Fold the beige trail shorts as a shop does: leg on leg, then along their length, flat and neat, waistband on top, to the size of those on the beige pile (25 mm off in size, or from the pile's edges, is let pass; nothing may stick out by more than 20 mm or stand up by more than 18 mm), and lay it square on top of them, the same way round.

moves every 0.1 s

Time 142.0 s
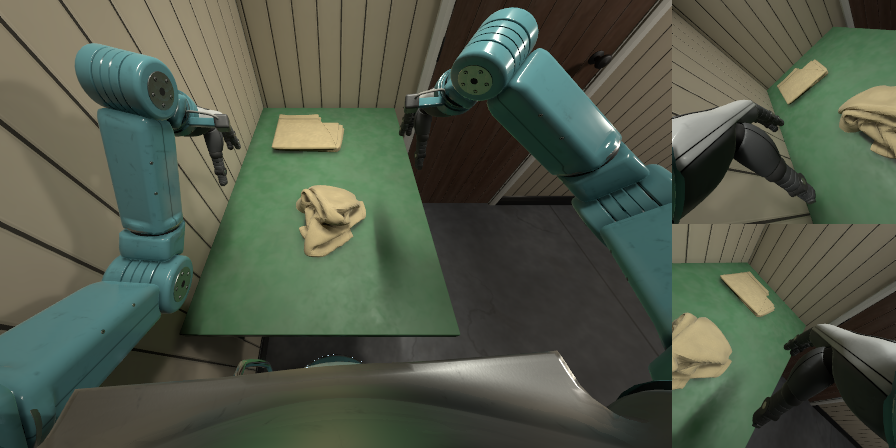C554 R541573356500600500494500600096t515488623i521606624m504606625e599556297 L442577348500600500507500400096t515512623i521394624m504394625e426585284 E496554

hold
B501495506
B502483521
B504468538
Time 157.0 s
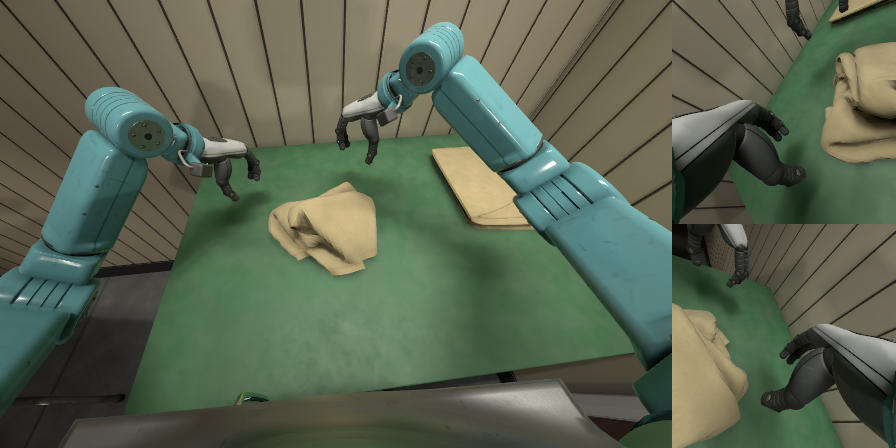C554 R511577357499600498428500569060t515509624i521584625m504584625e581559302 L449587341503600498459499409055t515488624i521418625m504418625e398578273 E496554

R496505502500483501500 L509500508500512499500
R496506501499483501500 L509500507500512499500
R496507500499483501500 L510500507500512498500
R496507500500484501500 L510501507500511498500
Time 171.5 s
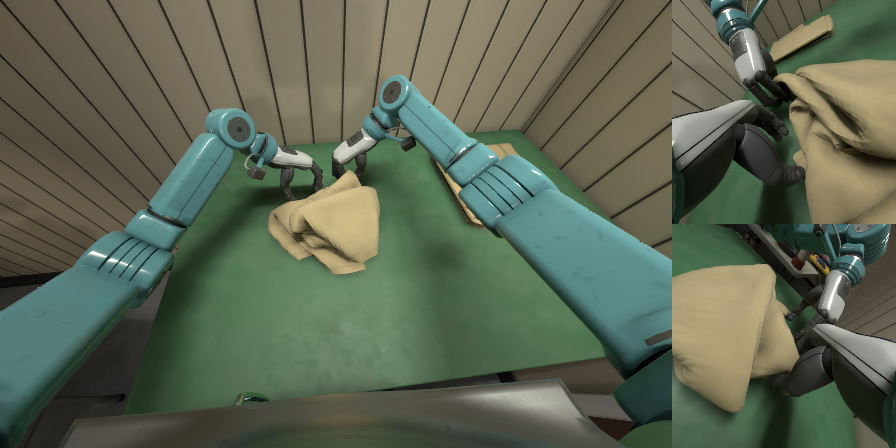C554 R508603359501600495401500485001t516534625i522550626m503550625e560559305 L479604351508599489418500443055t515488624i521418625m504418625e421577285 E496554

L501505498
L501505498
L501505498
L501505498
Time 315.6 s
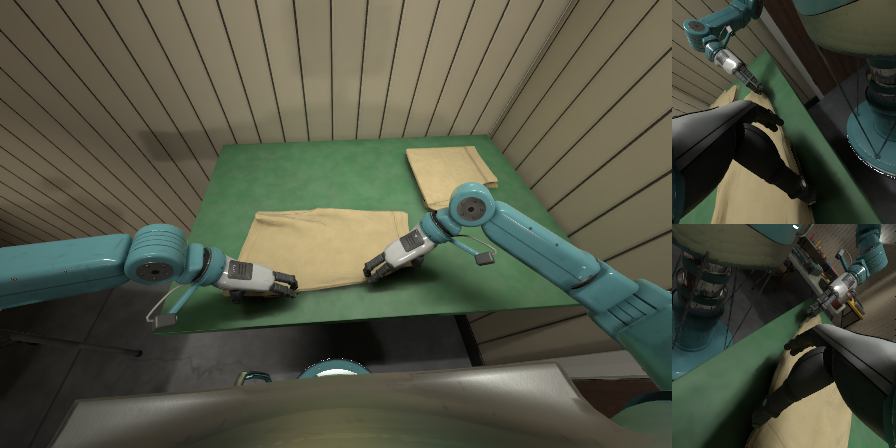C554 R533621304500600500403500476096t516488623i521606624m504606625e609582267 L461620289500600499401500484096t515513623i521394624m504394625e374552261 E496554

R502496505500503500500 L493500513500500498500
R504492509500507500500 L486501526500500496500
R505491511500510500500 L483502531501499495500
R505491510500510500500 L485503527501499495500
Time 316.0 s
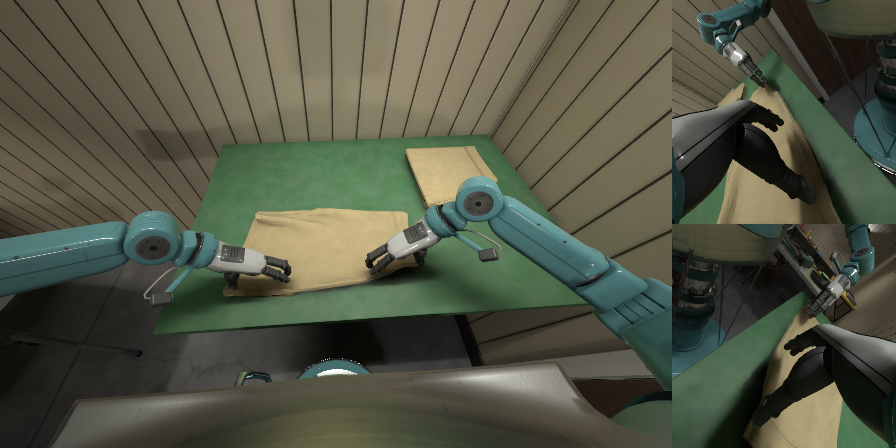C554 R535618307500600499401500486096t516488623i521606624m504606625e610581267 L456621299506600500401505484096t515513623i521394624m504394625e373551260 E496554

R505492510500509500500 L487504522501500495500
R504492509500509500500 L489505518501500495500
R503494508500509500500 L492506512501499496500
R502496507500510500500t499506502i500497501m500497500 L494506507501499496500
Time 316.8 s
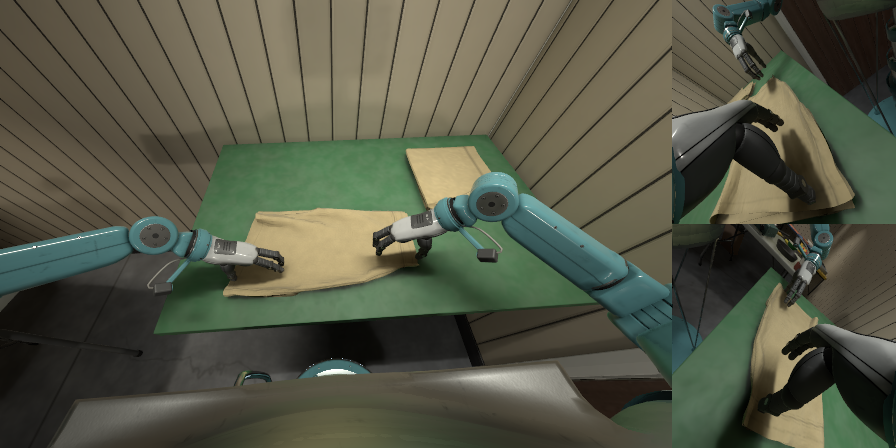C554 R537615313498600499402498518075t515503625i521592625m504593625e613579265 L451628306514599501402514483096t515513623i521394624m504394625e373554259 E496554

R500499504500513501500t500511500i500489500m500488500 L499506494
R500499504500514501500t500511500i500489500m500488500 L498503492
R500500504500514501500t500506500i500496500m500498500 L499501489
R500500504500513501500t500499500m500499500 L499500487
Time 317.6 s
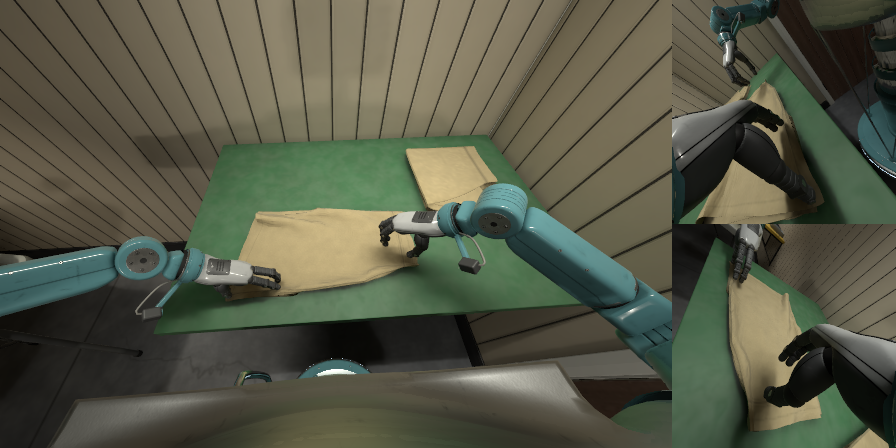C554 R537614317494600500417495556048t515516624i521578625m504580625e614581259 L450629295514599501402514483096t515513623i521394624m504394625e370553253 E496554

R500500504500513501500t500497500i501502500 L499500485
R500500503500513501500t500499500 L499500487
R500500503500513501500 L500500491
R500500503500513501500i500501500 L500499494
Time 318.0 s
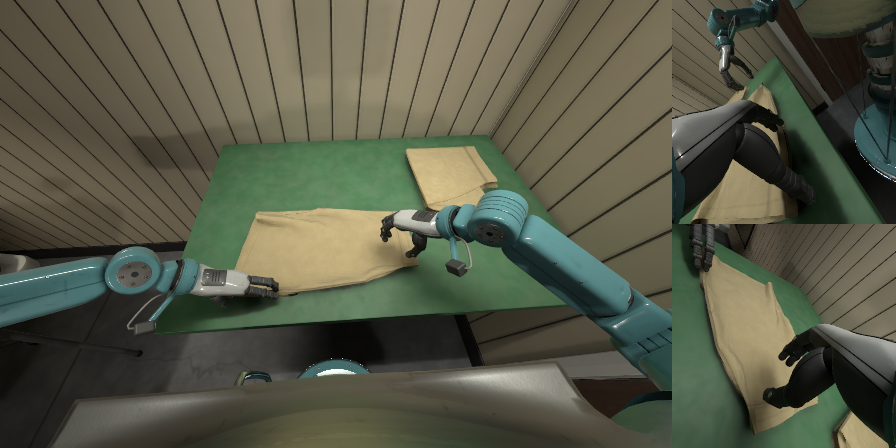C554 R537614318493600501429494571050t515515624i522579625m504579625e613584257 L449629290514599501402514483096t515513623i521394624m504394625e369552249 E496554

R500499503500514501500 L500492498
R500499503500514501500 L500484500
R500500503500513501500 L501479503
R500500503500513502500 L502480505
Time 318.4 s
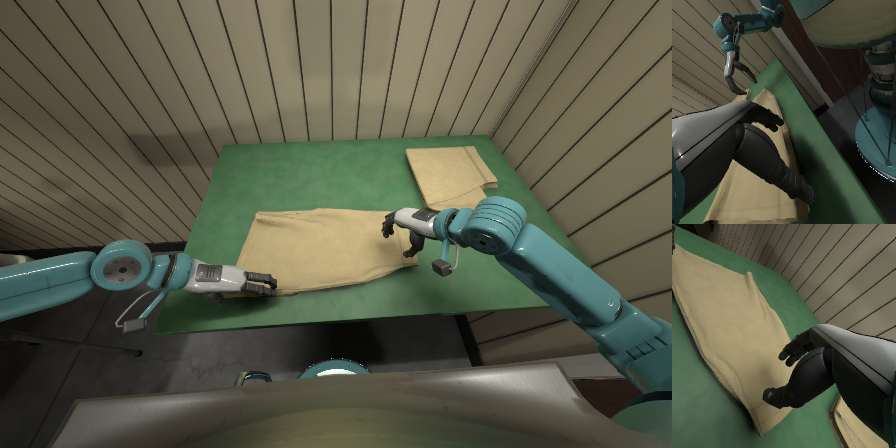C554 R536614320491600503445493583050t515514624i521579625m504579625e610587256 L450622291514599501402514483096t515513623i521394624m504394625e368550248 E496554

R500500503500513502500 L502488510501500501500
R500500503499513501500 L503496515502501502500
R499500503500513501500 L505500524502501503500e507502521
R499500503500514501500 L506501532502501503500e510503527
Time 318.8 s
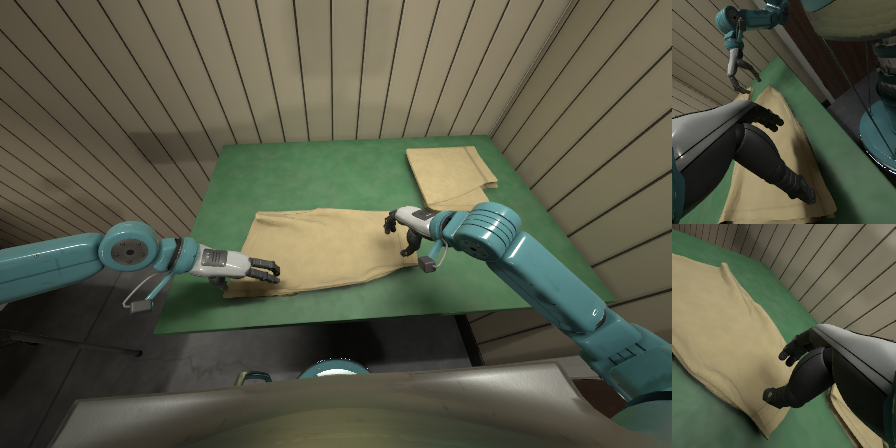C554 R536614321490599504463492592050t515514624i521579625m504579625e606591254 L451620299511599504402511484096t515513623i521394624m504394625e369550252 E496554

R500500502500514501500 L507501539502501503500e514506530
R500500502500513501500 L507502544502501503500e517506532
R500500502500513501500 L508502547503501503500
R500500502499513501500 L508502549503501503500
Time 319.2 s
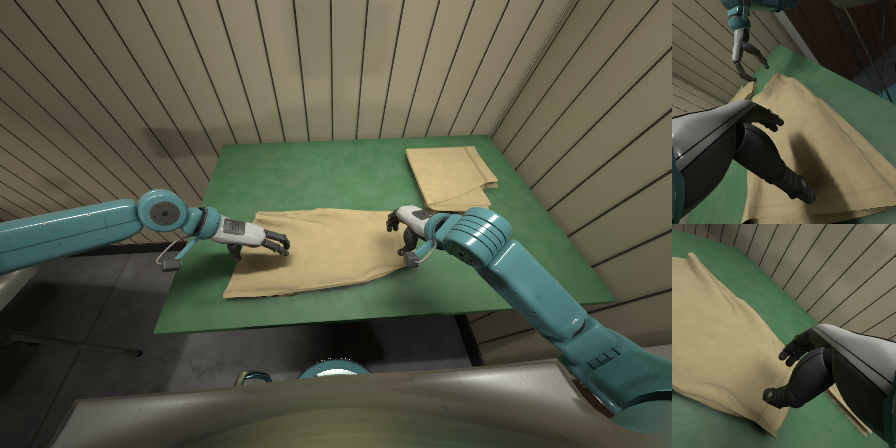C554 R536614322489599506482492598050t515514624i521579625m504579625e600596253 L454621318506600507401507486096t515513623i521394624m504394625e376552266 E496554

R500500502500513501500 L508503548503500503500
R500500502500514501500 L508503546503500503500
R500500501500514501500 L507503542503501503500
R499500502500513501500 L506503536503501504500e523501523
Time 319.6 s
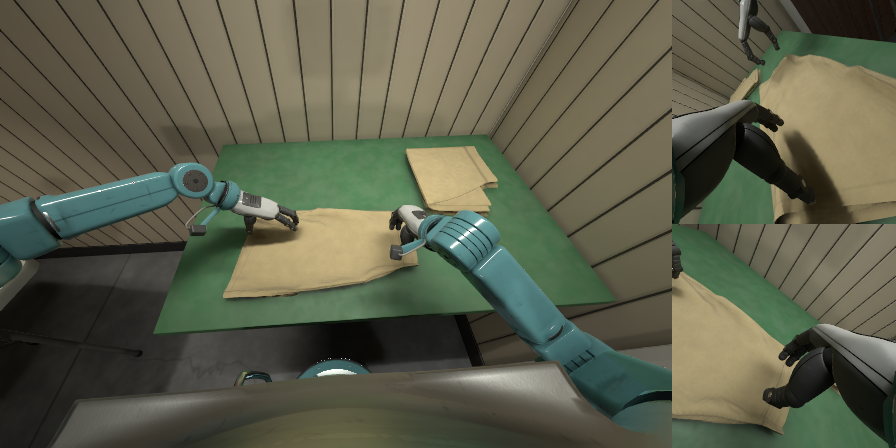C554 R536614323489599508503492600050t515514624i521579625m504579625e594600253 L457622337502599510401503488096t515513623i521394624m504394625e387555278 E496554

R499500502500513501500 L505504527503500504500e518499518
R500500501500514501500 L503505519503500503500
R500500501499514501500 L501510511
R500500501499513501500 L500515506
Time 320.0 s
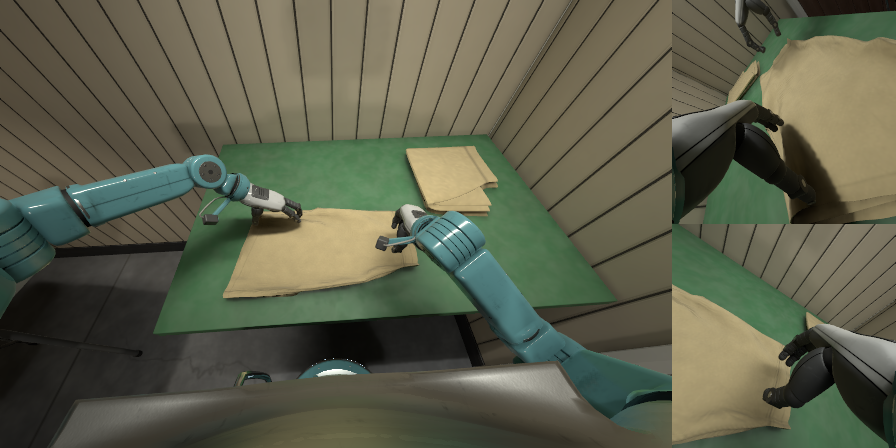C554 R536614323489599510523493597050t515514624i521579625m504579625e587603254 L458625344499599513401500488096t515513623i521394624m504394625e393556284 E496554

R500500501500513501500 L501517503
R500500501500513501500 L501515502
R499500500500513501500 L500510504
R499500500500513501500 L500504506501500501500
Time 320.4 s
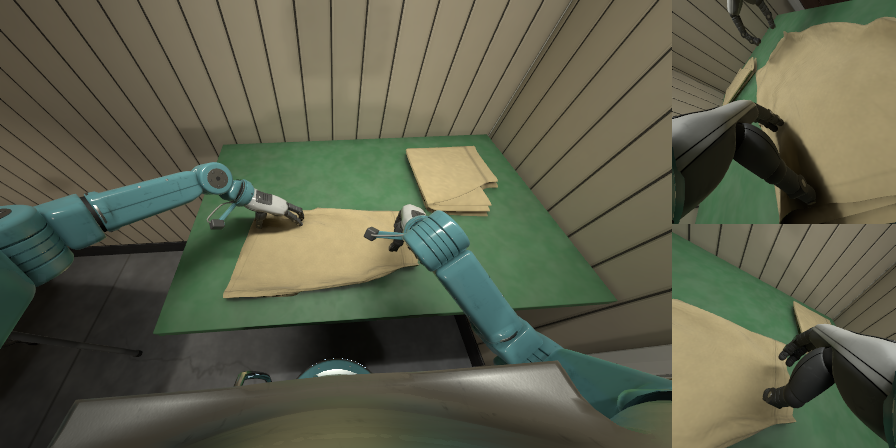C554 R536614324489599512541494591050t515514624i521579625m504579625e580605254 L458631346499599513401500488096t515513623i521394624m504394625e396560284 E496554

R500500501500514501500 L500500509502500501500
R500500501500514501500 L500500511
R500500500500513501500 L499500514501500500500
R500500500500512501500 L499500515501500500500
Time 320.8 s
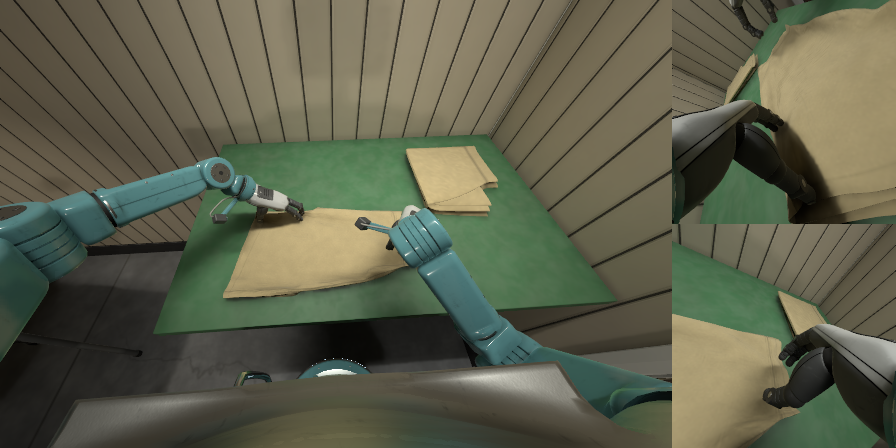C554 R536614324490598514559494581050t515514624i521579625m504579625e573607255 L458631351498599515401500488096t515513623i521394624m504394625e399560286 E496554

R500500500500508501500 L499500516502500500500
Re499499503 L498501516
L499501516502500500500
L500500516
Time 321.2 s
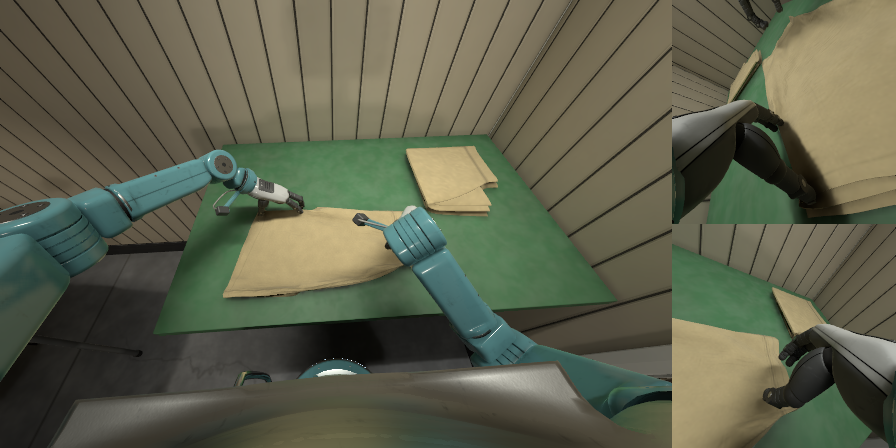C554 R536614324490598515562495578050t515514624i521579625m504579625e571607256 L458631358498598517401500488096t515513623i521394624m504394625e404562289 E496554

L499500514
L499500513502500500500
L500501510
L501500507501500501500
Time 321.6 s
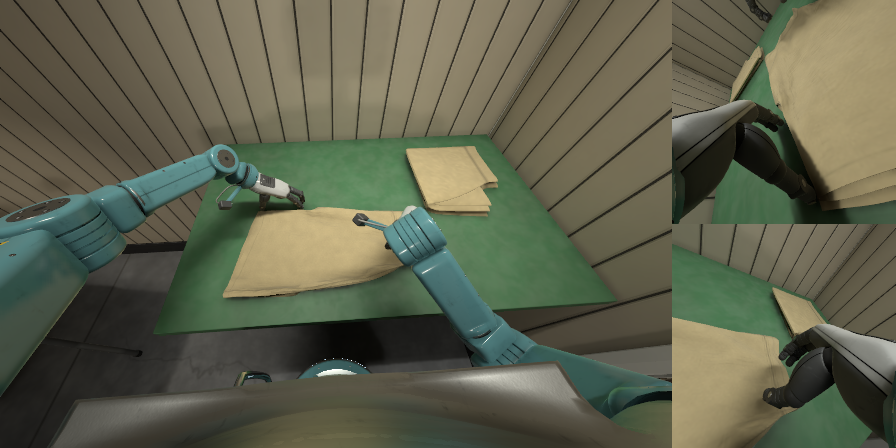C554 R536614324490598515562495578050t515514624i521579625m504579625e572607256 L458631363498598519401501488096t515513623i521394624m504394625e409562291 E496554

L500496506501500501500
L501492505
L501487504e499490503
L501482504
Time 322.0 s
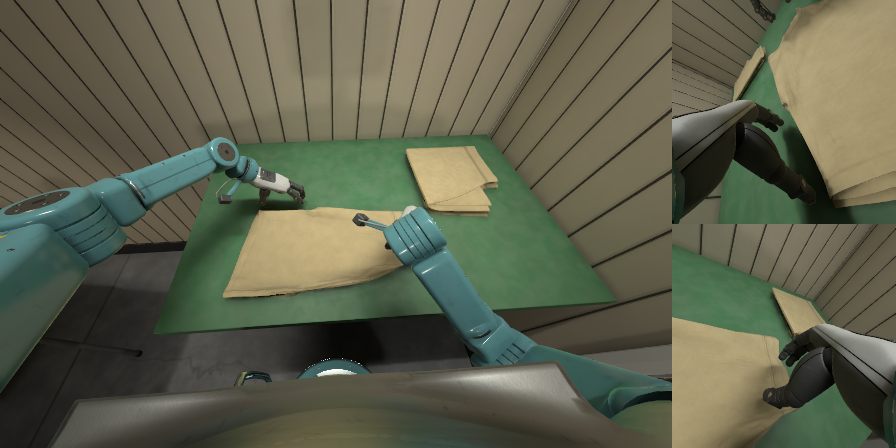C554 R536614324490598515562495578050t515514624i521579625m504579625e572607256 L458627365498598520401500488096t515513623i521394624m504394625e410560292 E496554

L500478503
L501478502
L501486501
hold
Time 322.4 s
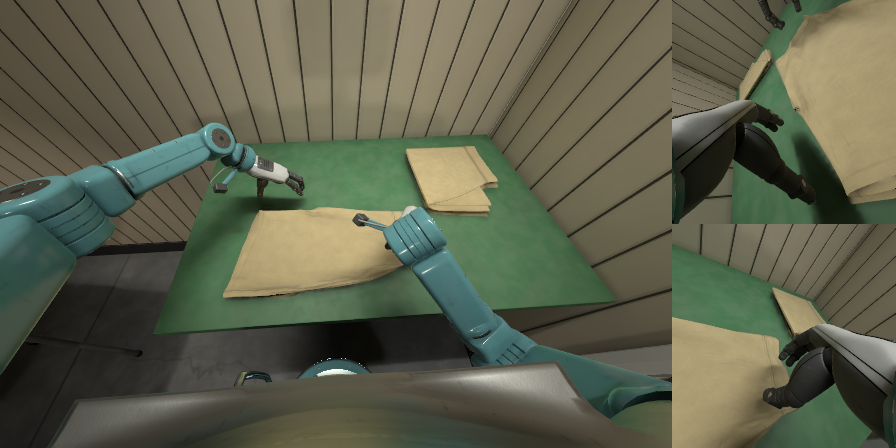C554 R536614324490598515562495578050t515514624i521579625m504579625e572607256 L458620365498598520401500488096t515513623i521394624m504394625e408556293 E496554

hold
hold
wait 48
B500502498
B498507489
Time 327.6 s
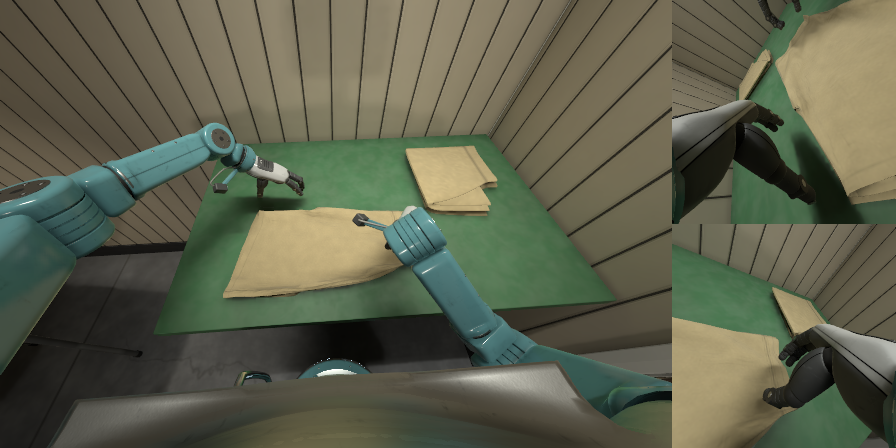C554 R536614324490598515562495578050t515514624i521579625m504579625e572607256 L458620365497598520401500488096t515513623i521394624m504394625e408556293 E496554

B495516477
B492526464
B489534453
B488540444
